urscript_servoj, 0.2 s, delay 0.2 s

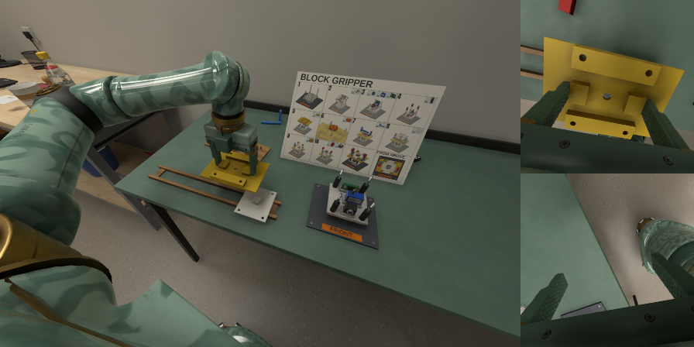R joints 113 78 -76 125 158 -138 15, 387 -350 198, 1 0 -100, -100 5 -1, 110. L joints 103 59 -80 119 137 -122 -69, 450 258 127, 0 0 -100, 14 -99 0, 91. Torso joints 230. Base. Head 29 46. Camera 185 39 445, 61 33 -72, 48 -88 0
servoj([1.9641, 1.3621, -1.3218, 2.1900, 2.7542, -2.4000, 0.2633]) # right
rq_move(0) # right
servoj([1.7893, 1.0211, -1.3977, 2.0829, 2.3896, -2.1374, -1.1970]) # left
rq_move(44) # left
set_torso([0.230])
set_base([0.000, 0.000, 0.0000])
set_head([0.4990, 0.7992])

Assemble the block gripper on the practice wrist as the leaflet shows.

servoj([1.9594, 1.3628, -1.3211, 2.1888, 2.7489, -2.3954, 0.2577]) # right
servoj([1.8915, 0.7023, -1.4655, 1.9077, 2.4190, -2.1078, -1.0646]) # left
rq_move(67) # left
set_base([0.000, 0.000, 0.0001])
set_head([0.4976, 0.8001])
